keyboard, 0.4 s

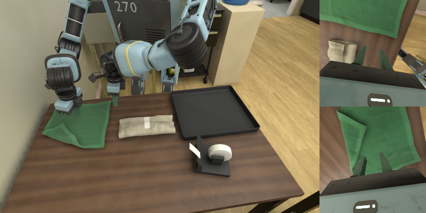R -372 545 501, -14 99 5, 16 -2 99, 38. L -212 539 588, -14 99 -1, -9 0 100, 38. Base. Camera 623, -1 70 71, 100 2 0

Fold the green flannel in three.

R> a56 f5 w10 e7 j4 L> a76 f7 w41 k1 j4
